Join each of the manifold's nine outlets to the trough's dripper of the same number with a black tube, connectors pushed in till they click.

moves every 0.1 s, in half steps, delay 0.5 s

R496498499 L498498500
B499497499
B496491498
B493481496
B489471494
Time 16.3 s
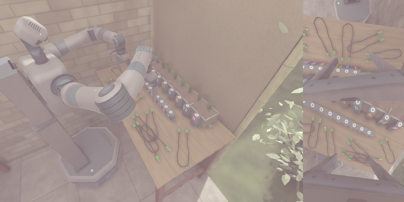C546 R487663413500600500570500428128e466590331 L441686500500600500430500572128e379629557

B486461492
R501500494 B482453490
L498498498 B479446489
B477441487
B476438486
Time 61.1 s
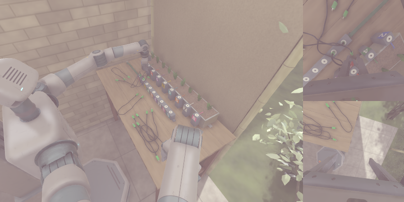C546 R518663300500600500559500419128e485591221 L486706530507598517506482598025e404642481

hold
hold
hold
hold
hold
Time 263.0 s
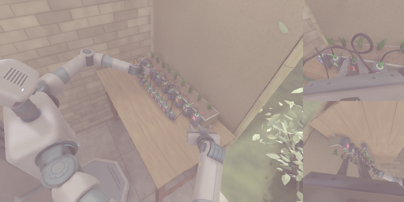C546 R551673362504559581400500505030e508640232 L500695528557544570578500437022e380646492

hold
L496504501498496502500
L493510503497492504500
L491518502495488505500
L491528502495486505500
L491536502495484507500e531508487
L489542502493486507500e533508488
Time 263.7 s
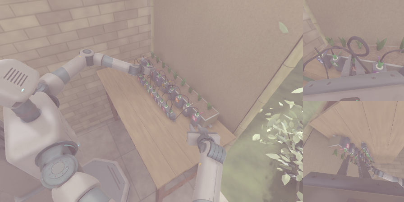C546 R551673362504559581400500506030e508640232 L501695528557544570577500437012e380646492

L489546502492486509500
L489548502492486509500
L489546502492486509500
L489546502493486507500
hold
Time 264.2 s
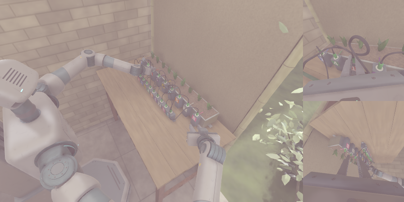C546 R550672361504559581400500506030e509640232 L500695528551544573582500443012e384646491

hold
hold
hold
L491534502493498507500
L494520501495500503500
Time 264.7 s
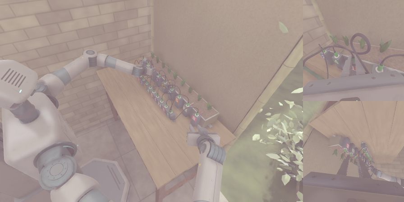C546 R550673361504559581400500505030e509640233 L500696529545545577586500450013e388646489

L496508501498500502500
L496496501500500500512
L496494501
hold
hold
L497490493
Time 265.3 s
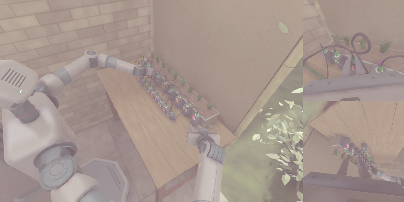C546 R551673362504559581400500505030e509641233 L500696529544545578587500451013e388646489

L491490484
L479486470
L456474441e480484508
L437460411e467476514
L417450389500502500500e458472517
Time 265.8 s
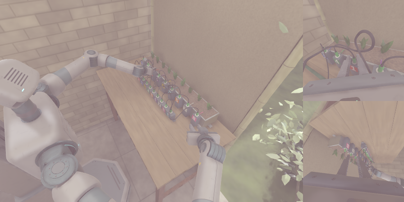C546 R551672362504559581400500505030e508640232 L500695529544545578587500451025e388646489

L405446376498506502500e456470516
L398444373495514505500e441468520
L393444374492524509506e425460521
L389444377490532512500e404454525
L384444383488538512500e390456522
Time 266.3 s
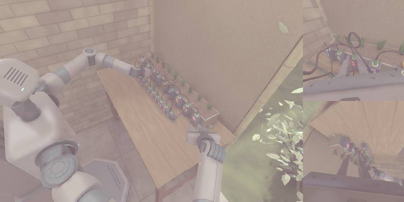C546 R551673362504559581400500505030e508640232 L493690517545545578587499450025e383643491

L388448394486542512500e379460518
L399454410486542512500e373466515
L419464432488538510500e389472508
L442476453490530508500
L467484471495520505500
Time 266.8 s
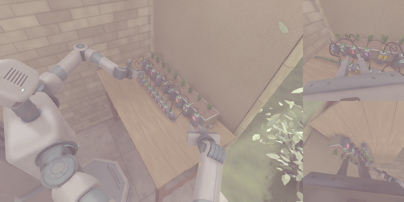C546 R551673362504559581400500505030e509641232 L474680492554550568578501437031e368635495

L482492487
hold
hold
hold
hold
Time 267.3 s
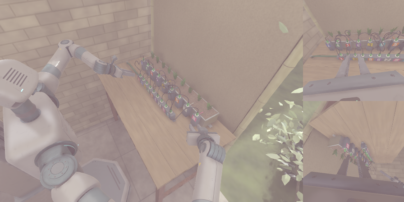C546 R550672362504559581400500505030e509640232 L459673479564558550561500421031e348630496

hold
hold
hold
hold
hold
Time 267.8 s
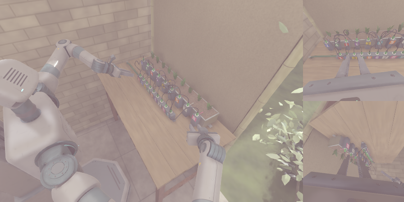C546 R551673362504559581400500505030e509640232 L458672478565559549560500420031e346630496

hold
hold
hold
hold
hold
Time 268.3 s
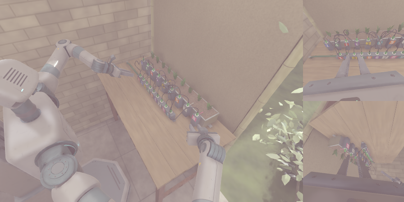C546 R551673362504559581400500505030e509640232 L458672478565559549560500420031e346630496

done
